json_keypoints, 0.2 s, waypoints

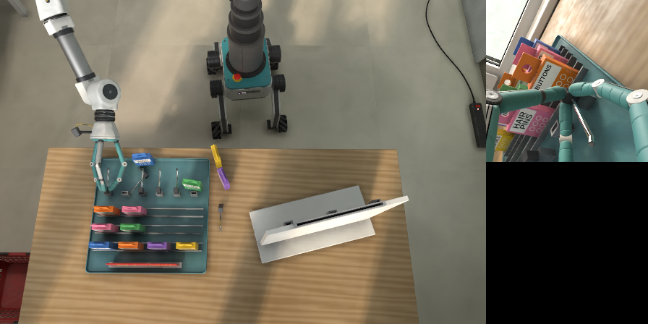R 696 -510 47, 94 -9 -33, -33 3 -94, 8, tips 0 -8 198, 10 3 199, -11 5 199. Base. Camera 991 -115 1139, -30 3 -95, 10 100 0
{"arm": {"points": [583.2, -498.3, 87.4, 700.4, -510.1, 60.4, 691.1, -509.1, 34.0], "thumb": [0.0, -7.9, 197.6], "index": [10.2, 3.4, 199.0], "middle": [-11.4, 5.0, 198.9]}, "base": [0.0, 0.0, 0.000]}

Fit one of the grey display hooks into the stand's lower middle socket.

{"arm": {"points": [582.4, -498.6, 98.1, 698.2, -510.3, 67.2, 691.5, -509.6, 48.4], "thumb": [0.0, 2.7, 194.8], "index": [-8.3, -3.4, 192.2], "middle": [6.2, -2.4, 192.3]}, "base": [0.0, -0.1, 0.000]}
